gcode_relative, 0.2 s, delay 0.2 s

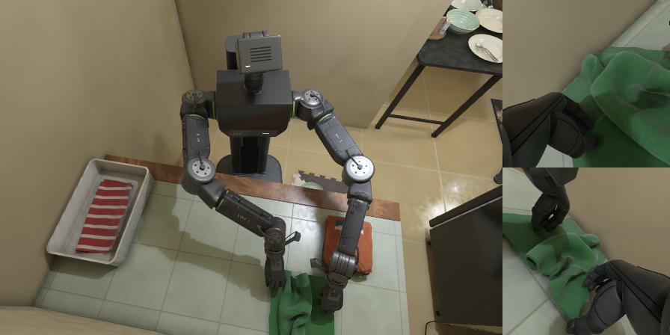R 642 73 892, 6 0 -100, 100 3 6, 55, tips 12 5 105, 18 73 105, 3 73 105, -10 74 102, -23 74 92. L 723 225 874, 0 0 -100, -98 18 0, 15, tips 13 -27 104, 17 -54 105, 3 -55 105, -10 -50 102, -24 -51 92. Base. Camera 754 -41 1909, -46 3 -89, 2 100 2

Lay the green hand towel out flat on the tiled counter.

T1 G91 G1 X-1.0 Y0.5 Z-5.3 A0.4 B0.2 C0.0 S55.1
T2 G91 G1 X0.0 Y0.0 Z0.0 A0.0 B0.0 C0.0 S17.4
